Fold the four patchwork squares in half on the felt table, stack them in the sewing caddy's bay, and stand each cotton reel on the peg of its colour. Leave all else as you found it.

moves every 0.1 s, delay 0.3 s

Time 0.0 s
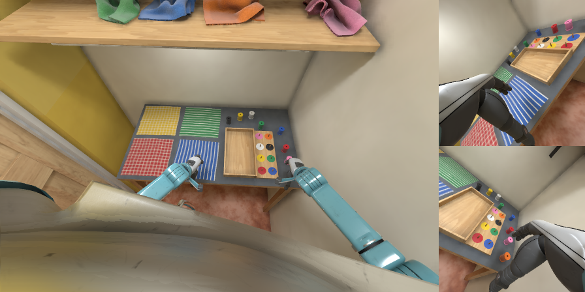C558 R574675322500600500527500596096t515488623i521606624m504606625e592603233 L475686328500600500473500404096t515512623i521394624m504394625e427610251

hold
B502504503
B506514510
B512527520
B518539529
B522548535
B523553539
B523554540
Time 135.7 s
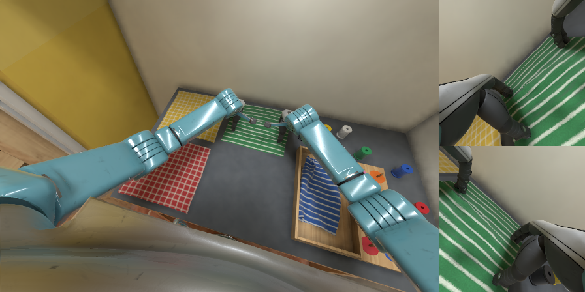C558 R564644356500600502530498596082t515498624i521594625m504595625e581591263 L519643370500600502471502404081t515500625i521404627m504405625e456591298

Li501494497
Rt500503500i500498500m500498500 Lt500518498i501496496m500494500
Rt500503501 Lt501514498i500502498
Rt500505501i500497500m500497500 Lt501504499i500499500m500503500
Rt500508501i500496500 Lt500499501i500502501m500500499
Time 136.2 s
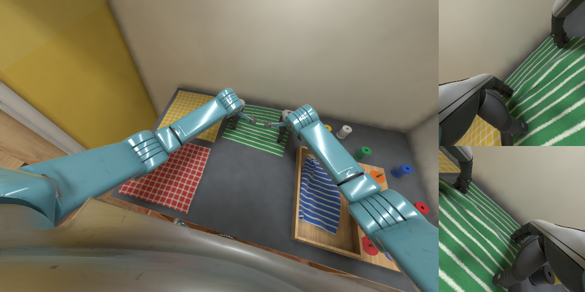C558 R564644356500600502530498595083t515498624i521596625m504596625e581591263 L519643370500600502470502404071t515492625i521404627m504407626e456591298

Rt501516501i500492501m500496500 Lt500491501i500507501m500502500
Rt501523500i500488501m500494500 Lt500483501i499512500m500503500
Rt500501500i500501500m500500501 Lt501475500i499515500m500507500
Rt500495499m500502500 Lt501476499i500513500m500507500
Rt500489499 Lt501485499i500508500m500507500
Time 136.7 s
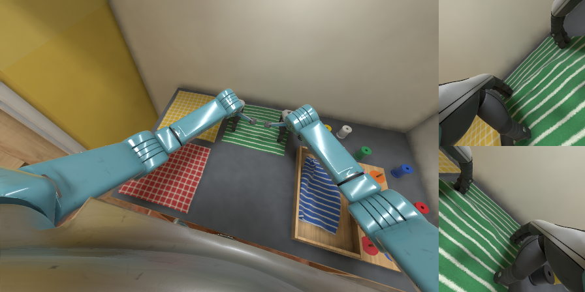C558 R563643356500600501530499596071t515504625i521589626m504591625e581591263 L519644370500600502471502404077t515500624i521409626m504407625e456591298

Rt500490499 Li500505499m500507500
Rt500492500i500501500 Li500504499m500508500
Rt500494500 Lt500499500
R500500500 L500500500500500500500t500498500m500504500
Rt500498500 Lt500497500i500502500m500503500
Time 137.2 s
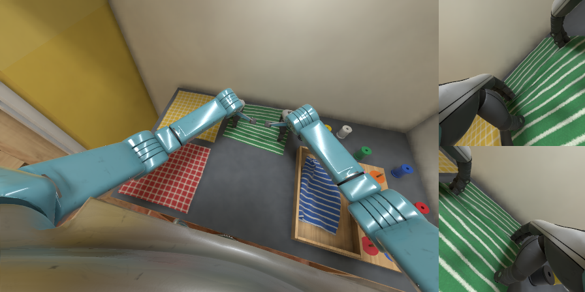C558 R564644356500600502530498596075t515502624i521591625m504592625e581590263 L519643370500600502470502404044t515480624i521425625m504417625e456591298

Lt500497500i500502500m500503500
Rt500501500 Lt500496500i500503500m500503500
Lm500503500
Rt500502500 Li500502500
Rt500503500 Lt500498500i500502500m500502500
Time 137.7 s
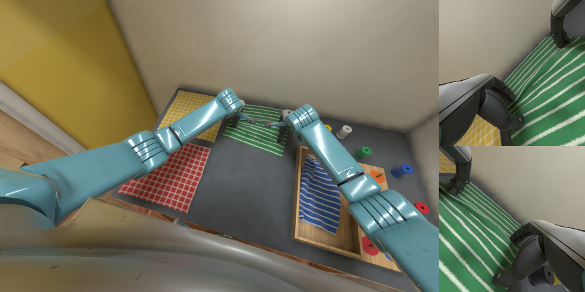C558 R564643356500600502530498596079t515498624i521592625m504592625e581591263 L519643370500600501470501404037t515478624i521428625m504424625e456591298

Rt500501500i500502500m500502500 Li500501500
Lt500502500i500498500m500499500
L500501501t500506500i500494500m500497500
Lt500509500i500491500m500495500
Lt500510500
Lt500509500
Lt500507500m500499500
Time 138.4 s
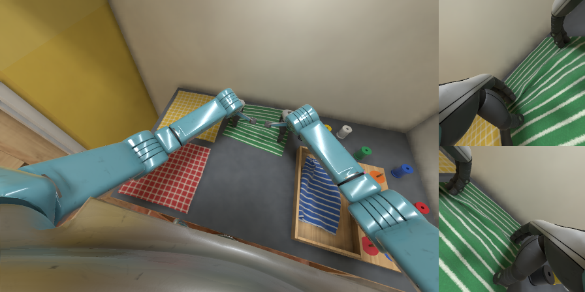C558 R564643356501600502530498596079t515499624i521593625m504594625e581591263 L519643370500600502470502404037t515478624i521427625m504425625e456591298

hold
Lt500506500i500497500m500497500
hold
Lt500507500i500496500m500496500
Rt500501500 Lm500497500
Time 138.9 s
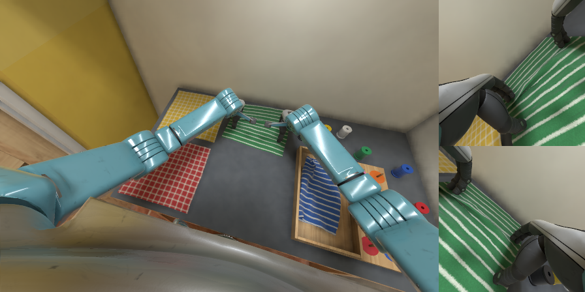C558 R564643356501600502530498596079t515499624i521593625m504594625e581591263 L519643370500600502470502404051t515487624i521422625m504421625e456591298

hold
Lt500502500
Lt501503500i500497500m500497500
hold
Lt501504500i500495500m500496500
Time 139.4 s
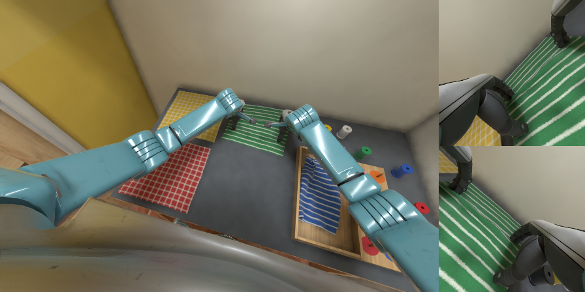C558 R564643356501600502530498596079t515500624i521593625m504594625e581591263 L519644370500600501470501404061t515493624i521417625m504417625e456591298

Rt499500500
Lt500505499i500496500m500496500
hold
Lt500503500
Rt500501500 Lt500500501
L500500500t500500501i500497500m500496500
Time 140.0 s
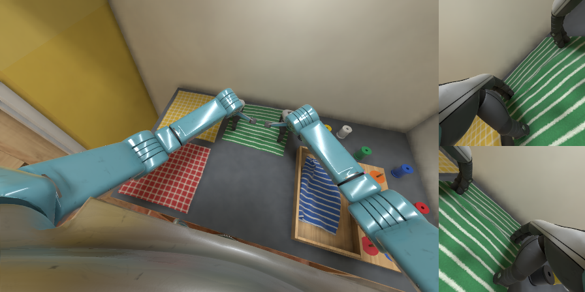C558 R564643356501600502530498596079t515500624i521593625m504594625e581591263 L519644370500600501470501404070t516497624i521412625m504412625e456591298

hold
R500499501t500499500i500502500m500501500 L500499501t500501500i500496500m500496500
R501495503t500498500 L501495502
R501492504 L501491503
R501491502m500501500 L501490502
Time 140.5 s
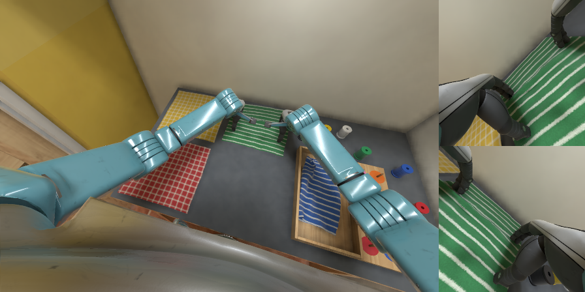C558 R564643356501600502530498596078t515500624i521593625m504594625e581591263 L519644370500600502470502404076t515499625i521409625m504408625e456591298

R500492501 L500492501
hold
hold
hold
R501500502t500501500i500499500m500499500 L501501502t500499500i500502500m500501500
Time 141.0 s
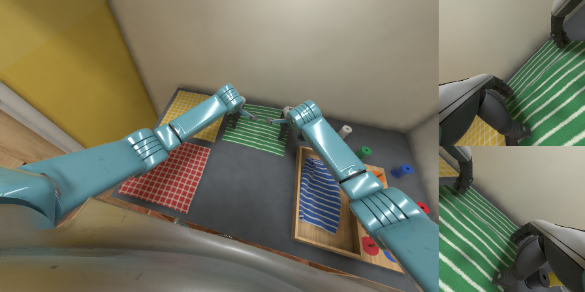C558 R564640357500600502530498596082t515498624i521595626m504595625e582590264 L519640371500600502471502404079t515500624i521406625m504406625e456590299

R501501504500499500500t500502500 L501501503500499500500t500492501i500507501m500503500
R502502505t500505501i500498500m500498500 L502502504t500498500i500503500m500502500
R502503505500498500500t500501500 L502503505501498500500t500496500i500505500m500505500
R501505504 L501504504m500505500
R501506503t500499500 L501505503t500497500m500505500
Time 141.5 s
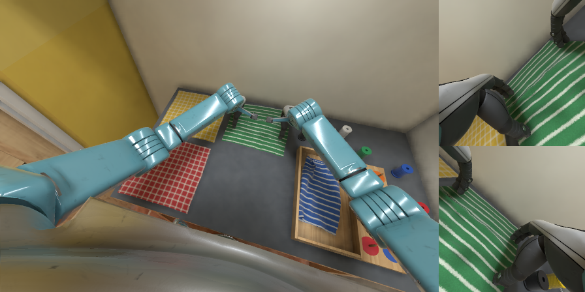C558 R564640358500600502529498596080t515499624i521594626m504595625e581589265 L520640371500600501471502404073t515497625i521410625m504408625e457590299

R500506502 L500506501t500494500i500505500m500502500
R500505501 L500506500t500485500i500511500m500504500
R500504500 L500505500t499500500i500501500m500501500
R500503500 L500503500i500496500
R500502500 Lt500507499m500499500
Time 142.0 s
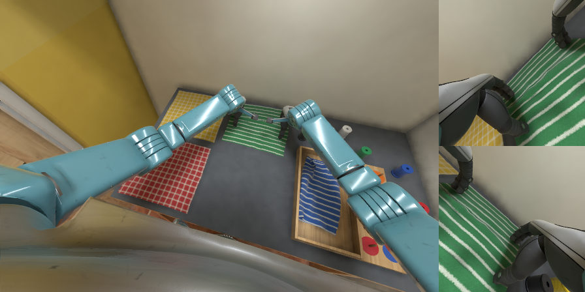C558 R565643360500600502528498596078t515500625i521593625m504593625e580588266 L520642373500600502473502404063t515492625i521415625m504413625e459589300

Lt500505499i500497500
Rt500502500i500499500m500498500 Lt501501500i500501500
Rt501505500i500497500 L500501500m500501500
Rt500501500i500499500m500499500
Rt500506500i500496500m500497500 Lt500499500
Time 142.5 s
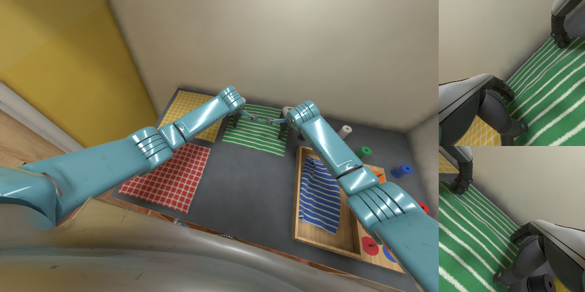C558 R565643360500600502527498596078t515500625i521593625m504593625e580588266 L520643373500600502473502404064t515492624i521414625m504414625e459589299

Rt501500500i500501500m500500501
R500501500500500500500i500501500m500501500
Rt501500500i500501500m500499500 Lt500498500i500501500m500502500
Rt500502500m500500499 Lt501495500i500503500
Rt500507500i500495500m500498500 Lt500498500i500501500
Rt501513500i500492500m500496500 Lt501493500i500504500m500502500
Rt500501500i500499500m500500501 Lt500499500i500499500m499500500
Rt500498500i500503500m500501500 Li500499500m500499500
Rt500496500i500503500m500501500 Lt500499500i500501500m500501500
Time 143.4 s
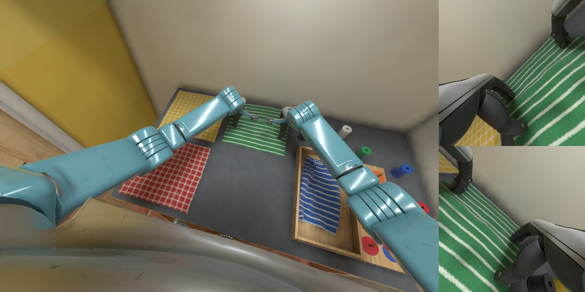C558 R565643360500600501527499596070t515504624i521589626m504590625e580588266 L520643373500600502473502404059t515491624i521417625m504417625e459589300

Rm500499500 Lt500498500i500501500
Rt500497500m500499500
Lt500497500
Rt500499500i500498500m500498500 Lt500496500i500502500m500502500
Rt500505500 Lt501494500i500503500
Rt500501500 Lt500498500i500501500m500501500
Rt500506500i500497500m500498500 Lt501494500i500504500m500502500
Rt500502500i500498500 Lt500499500i500499500m501500500
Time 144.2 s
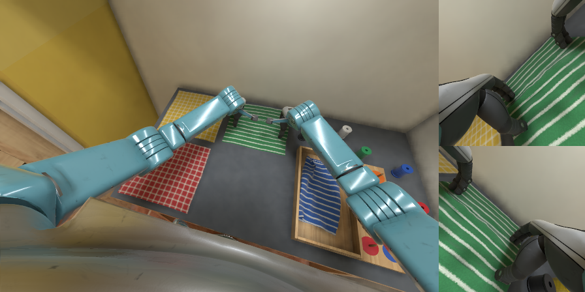C558 R565643360500600501527498596069t515505624i521589626m504589625e580588266 L520643373500600502473502404056t515489624i521418625m504418625e459589300

Rt501508500i500496500m500497500 Li500499500m500499500
Rt501516499i500491499m500494499 Lt500498500i500499500m500501500
Rt502526497i499485499m500491499 Lt500496500i500504500
Rt501524497i500486499m500491499 Lt501490499i500508499m500504499
Rt499492501i500505501m500502501 Lt501484498i500511499m500505499
Rt499482502m500505501 Lt500499500i500497500m500499500
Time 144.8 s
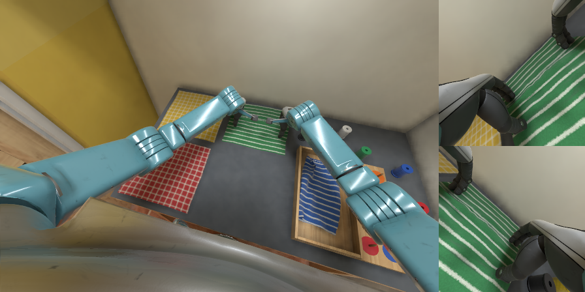C558 R565643360500600501527499596058t515510624i521582625m504584625e580588266 L520643373500600502473502404052t515487624i521420625m504420625e459589300

Ri500512501 Lt500506501i500494501m500498501
Rt500487500 Lt499510501
Rt500491500i500501500 Lt499509500
R500500500 L500500500t500507500
Rt500495500 Lt500506500
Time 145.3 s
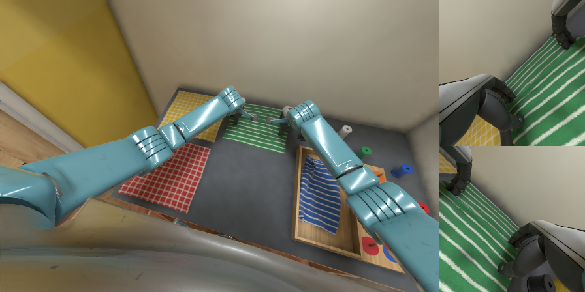C558 R565643360500600502527498596052t515515625i521582626m504583626e580588266 L520643373500600502473502404042t515480624i521424625m504422625e459589299

hold
hold
Rt500500499 Lt500500501
Rt500503500 Lt500496500m500501500
R500501500501500500500t500504500 L500501499t501494500i500504500m500502500
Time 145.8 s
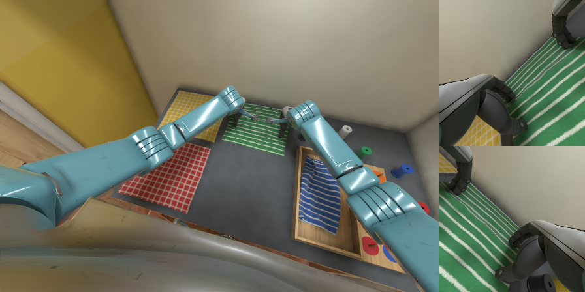C558 R565643360500600501528498596061t515507624i521583626m504583626e580588266 L520643373500600502473502404053t515489624i521422626m504421626e459589299

R500501499t500505501i500498500m500498500 Lt500499500i500501500m500501500
R500501499501500500500t500506500 L500501499500500499500t500496500i500502500m500502500
Rt500501500i500500499m500499500 L500502500t501490499i500506499m500504499
Rt500503500i500498500m500498500 Lt501483498i500511498m500506499
Rt501515499i500490499m500494499 Lt502481497i500512498m500507499
Rt500503500i500499500m500499500 L500501501t501488498i500507499
Rm500501500 Lt500496500m500504500
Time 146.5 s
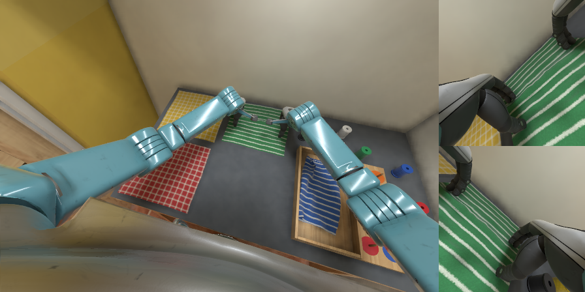C558 R565643360500600503527497596056t515510624i521581626m504582626e580589266 L520643373501600502473502404046t514486624i521425626m504424625e459589299

Rt500499500i500503500m500501500 Lt500502501m500503500
Rm500499500 Lt500504501i500499501m500501500
Lt499507501i500494501m500497500
Rt499501500 Lt499510501i500491501m500494501
Lt499509501i500491501m500494501
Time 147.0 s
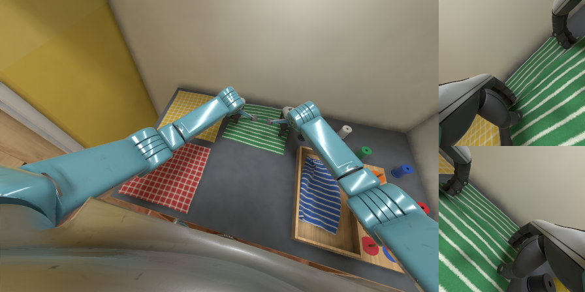C558 R565643360500600503527497596050t515515624i521579625m504580625e580589265 L520644373501600502473502404021t516470623i521436624m504432625e459589299

Lt500509501
Lt500507501
Lt500506501
Ri500499500m500499500 Lt500503501i500501500m500501500
Rt500504500i500498500
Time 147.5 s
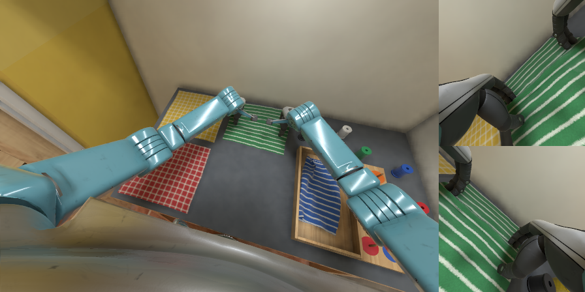C558 R565643360500600503528497596048t515515624i521579625m504578625e580589266 L520643373501600502473503404038t515479624i521426625m504426625e459589299

Rt500501500i500499500 Lt500501500
Rt500505500i500497500m500498500 Lt501500500
Rt501514498i500492499m500495499 Lt500499500i500502500m500501500
Rt500503500i500497500m500497500 Lt501496500i500503500
Rt500507499i500495499m500497499 Lt501488498i500507499m500504499
Rt499497501i500502501m500500501 Lt502480495i500511497m500506498
Ri500501501 Lt500499500i500501500m500501500
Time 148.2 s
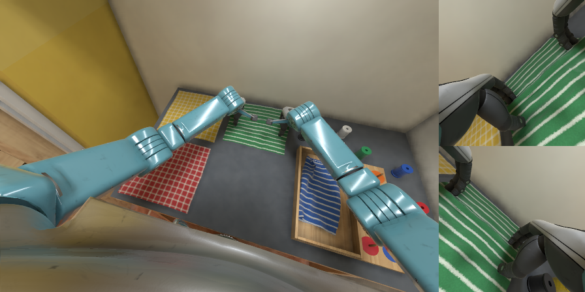C558 R565643360500600503527497596041t515519624i521575625m504576625e580589266 L520643373501600502473502404040t515481625i521427626m504427625e459589299

Rt500504500i500498500m500499500 Lt500502501i500499501m500500501
Rt501515497i500489498m500494499 Lt499508502i500496501
Rt502528492i500481495m500489497 Lt500501500i500501500m500501500
Rt503529489i499481494m500488496 Lt500492499i500506499m500504499
Rt499490503i500506502m500501501 Lt501489497i500508498m500505498
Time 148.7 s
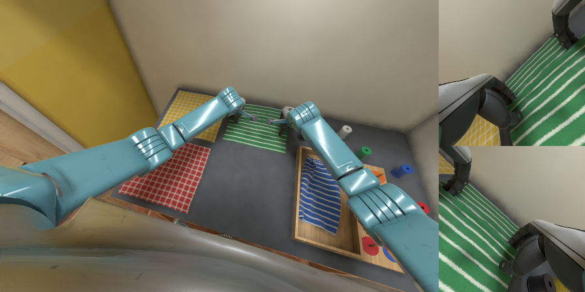C558 R565643360500600503527497596037t515522624i521573626m504574626e580589265 L520644373501600502473502404023t516470623i521434624m504431624e459589299

Rt498479506i500513504 Lt501491498i500506499m500503499
Rt498477506i501514504 Lt499507502i500495501m500499501
Rt499490502i501505501
Rt500494501i501500500 Lm500498501
Rt500496500i500498499 Lt500506501
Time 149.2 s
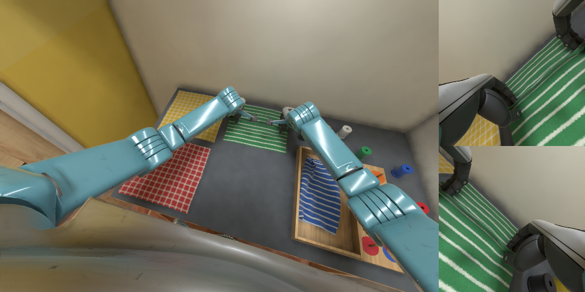C558 R565644360500600503527497596018t516533623i521565625m504567625e580589265 L520644373501600502473502404013t516464622i521439624m504434624e459589299

R500500500t500496500 L500500500t500505500
Lt500505500
Lt500505500
hold
hold
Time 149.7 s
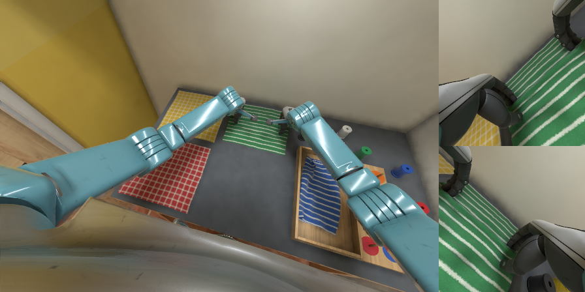C558 R565643360500600503527497596030t515524624i521569625m504569625e580589265 L520643373501600502473502404026t515473624i521432625m504432625e459589299

Rt500501500
Ri500502500m500501500 Li500499500m500499500
R500499500 L500498500
R500497500t501500500m500502500 L500496500t500502500i500497500m500497500
R500495499t500498500i500502500m500503500 L500495499t500501500i500497500m500497500
R500495498t500499500m500502500 L499496498
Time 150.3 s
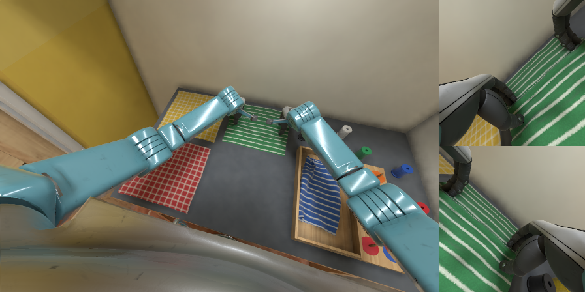C558 R565643360500600503527497596032t515522624i521570625m504570625e580589265 L520643373501600502473502404031t515477624i521432625m504432625e459589299

R499497498t500496500i500504500m500504500 L499497497t500503500i500496500m500496500
R499499497t500499500i500501500m500501500 L499498497501500500500t500501500i500498500m500498500
R499500497t500495500i500505500m500504500 L499500497t500505500i500495500m500495500
R499501497m500503500 L499502497i500496500m500496500
R500503498501500499500m500503500 L499503498
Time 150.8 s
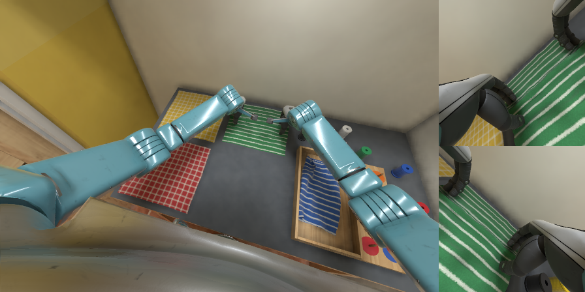C558 R564641359500600503527497596038t515520624i521573625m504574625e581589265 L520641372501600503473503404037t515479624i521427625m504427625e458590299

R500505499 L500504499
R500504500 L500504500
R500504500 L500504500
hold
L500501500
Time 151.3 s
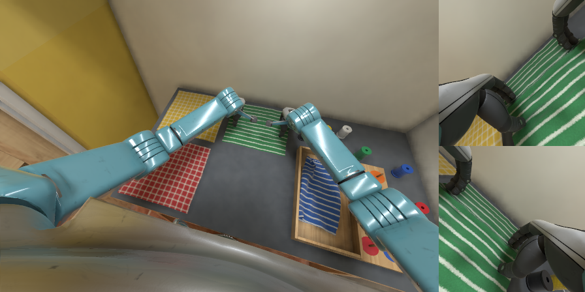C558 R564643358501600504527496596046t515517624i521577625m504577625e581590264 L520642371501600503473503404045t515483624i521423625m504423625e457591298

Rt500502500m500499500 Lt500498500i500501500m500501500
Rt500503500i500499500 Lt501496500
Rt501509499i500496500m500497499 Lt501499500
R500501500t500502500i500497500m500498500 Lt501496500i500502500m500501500
Rt500506500i500497500m500497500 Lt501491499i500506499m500503499
Rt500497500i500500501m500500501 Lt501488498i500508499m500504499
Rt500499500m500499500 Lt500490498i500507499m500504499
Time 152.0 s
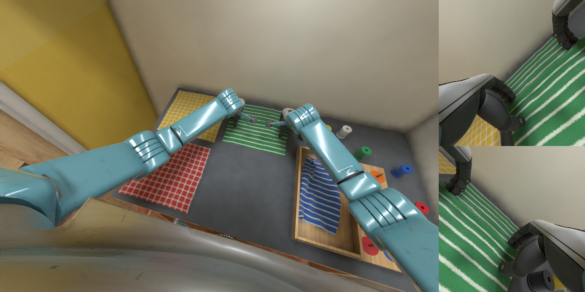C558 R564643358501600504527496596040t515520624i521575625m504575625e581590264 L520643371501600503473503404043t515481624i521424625m504424625e457591298

Rt500504500i500497500m500498500 Lt499505501i500498501m500501501
Rt501512498i500492498m500495499 Li500497501m500500501
Rt501517496i499489497m500494498
Rt501514497m500495499 Lt500501500i500501500m500501500
Rt499493502i500503502m500500501 Lt500497500
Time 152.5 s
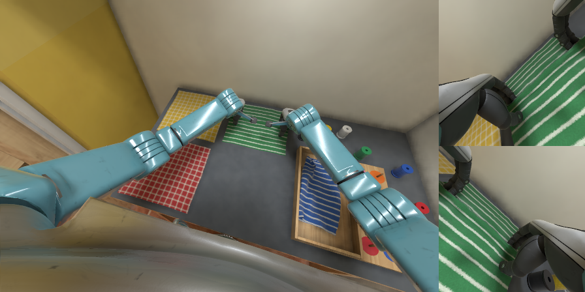C558 R564643358501600504527496596036t515522624i521573626m504573625e581590264 L520643371501600503473503404030t515474623i521430625m504427625e457591298

Ri501505502 Lt501490498i500506499m500503499
Rm500502501 Lt501484497i500510498m500505499
Lt500502500i500499500m500501500
Rt500499500i500499500m500498500 Lt499505502i500499501m500502501
Ri500498500 Lt500505502i500498501m500499501
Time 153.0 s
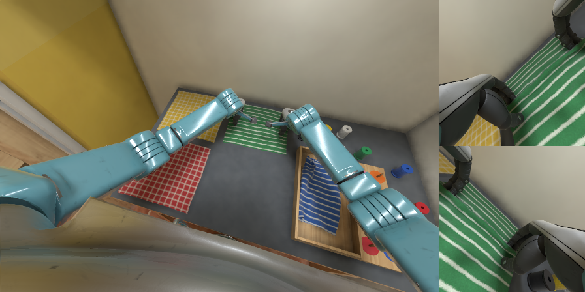C558 R564643358501600504527496596027t515527624i521569625m504570625e581590264 L520643371501600503473503404027t515472623i521432625m504429625e457591298

Rt500503500i500496500m500496500 Lt500503501i500499501
Rt501509498i499495499m500497499 Lt500498500i500501500m500501500
Rt502521494i499487496m500494497 Lt501486496i500509498m500506498
Rt503530489i499482494m500491496 Lt502476492i499516495m500509497
Rt502520493i500487496m500493498 Lt502477492i499515495m500509497
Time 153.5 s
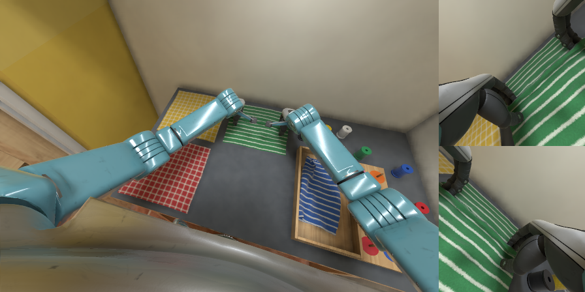C558 R564643358501600504527496596025t515526624i521567625m504567625e581590264 L520643371501600503473503404027t515473624i521432626m504431625e457591298

Rt501507498i500495499 Lt499510503i500494502m500499502
Rt500501500i500497499m500500501 Lt499517505i501490503m500496502
Rt500498501i500498500m500501501 Lt499519505i501490503
Rt499496502i500500501m500501502 Lt500508502i501497501
Rt499494503i500501501m500502502 Lt500501500
